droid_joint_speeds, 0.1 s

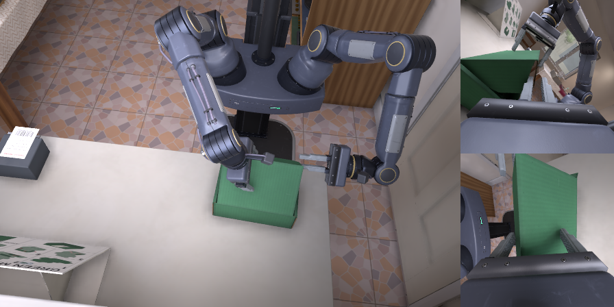R joints -8 54 15 61 -4 82 -64, 530 -10 920, -31 36 -88, 94 0 -33, 94. L joints 15 49 -9 91 65 91 -98, 487 130 928, 0 -100 -2, -69 -2 73, 16. Torso joints 450. Base. Camera 1084 -56 1790, -57 -2 -82, -11 99 5

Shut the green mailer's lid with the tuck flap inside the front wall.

[-0.01, -0.27, -0.03, 0.58, -0.13, -0.68, -0.02, 0.17, -0.35, -0.59, -0.38, 0.23, -0.22, -0.65, 0.87, 0.76, -0.001, 0.000, 0.000, 0.00]
